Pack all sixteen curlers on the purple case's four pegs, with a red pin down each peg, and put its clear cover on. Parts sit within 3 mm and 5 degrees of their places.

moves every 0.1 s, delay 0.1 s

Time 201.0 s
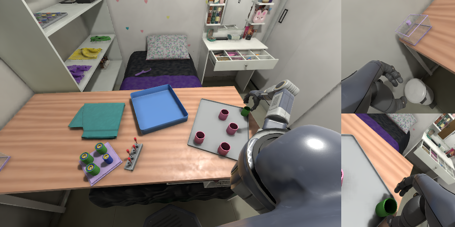C549 R623647390500600500489500599051t515513625i524580626m506580626r490540566l479539560e587606302 L357626241500600500598500481029t514475624i524431625m506431625r490460566l479461560e423630199 E474549

R500517497
R500515498
R500510499t500504500i500495500m500495500
R499505499t500511500i500489500m500489500
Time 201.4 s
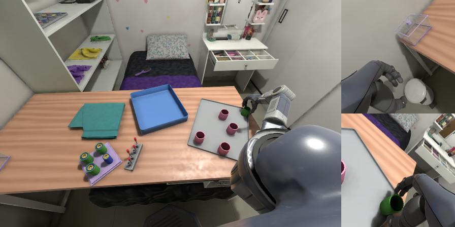C549 R623653390500600500489500599051t515513625i524580626m506580626r490540566l479539560e586608301 L357626241500600500598500481029t514475624i524431625m506431625r490460566l479461560e423630199 E474549

R499502499t500505499i499497499m500497499r500500499
Rt500502500i500497500m500497500r499500500
R500499499t500500499i500498500m500499500
Rt500505500i500494500m500495500r500500499l500500499
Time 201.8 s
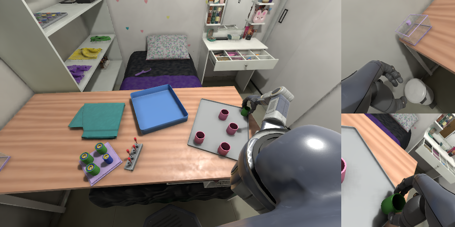C549 R623654390500600500489500599039t515519624i524574625m506574625r490540566l479539560e586608301 L357626241500600500598500481029t514475624i524431625m506431625r490460566l479461560e423630199 E474549

Rt501510499i499493499m500494499r500500497l500500497
Rt501512498i499494498m500494498l501500497
Rr500500497
R500498499t501512498i499493499m500494498r500500497l501501497
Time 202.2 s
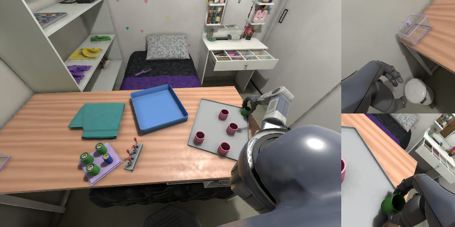C549 R623654390500600500489500599034t515521624i524570625m506571625r490540563l479539557e586608301 L357626241500600500598500481029t514475624i524431625m506431625r490460566l479461560e423630199 E474549

R500493499
R500485499r500500497
R500472499r500501497l500500498
R499461498
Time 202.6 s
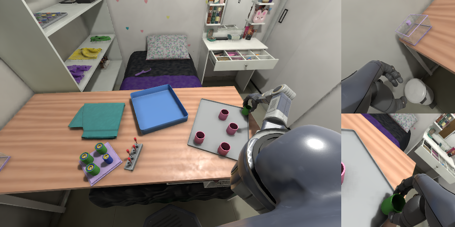C549 R623650390500600500489500599034t515521624i524570626m507570625r490540560l479540554e586608301 L357626241500600500598500481029t514475624i524431625m506431625r490460566l479461560e423630199 E474549

R493456496r500501497l500500498
R485459493e503500497
R473471488500499500500
R461484483500498501500r500501499l500501499
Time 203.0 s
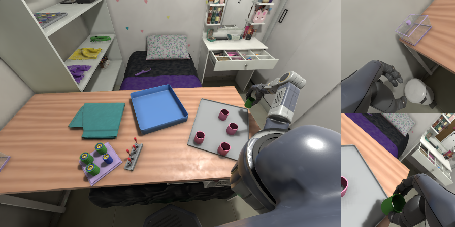C549 R618633388501600500489500599034t515521624i524570626m507570625r490541557l479540552e587607301 L357626241500600500598500481029t514475624i524431625m506431625r490460566l479461560e423630199 E474549

R453494480500494501500
R450498479500490500500
R450500479499489500500r499501499l500501499
R450500479499489501500
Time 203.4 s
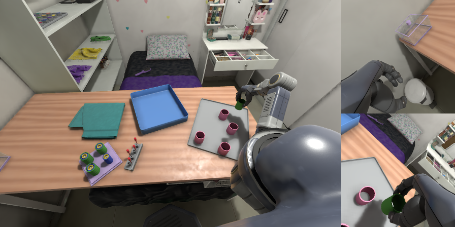C549 R598630380501600501479500598034t515521624i524570626m507570625r490542557l478541551e581616295 L357626241500600500598500481029t514475624i524431625m506431625r490460566l479461560e423630199 E474549

R450500479500489501500
R449501479500489501500e485514487
R449501479499489501500
R451500479499489500500
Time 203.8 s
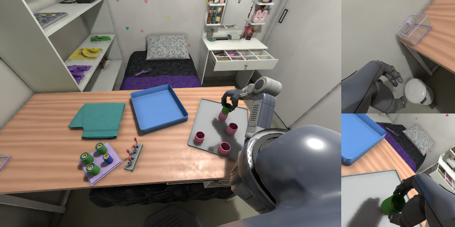C549 R577630371500600500463500593034t515521624i524570626m507570625r489542556l478542551e574624289 L357626241500600500598500481029t514475624i524431625m506431625r490460566l479461560e423630199 E474549

R451499479500489500500
R451500479500489501500
R451500480500489501500
R451500479499489501500
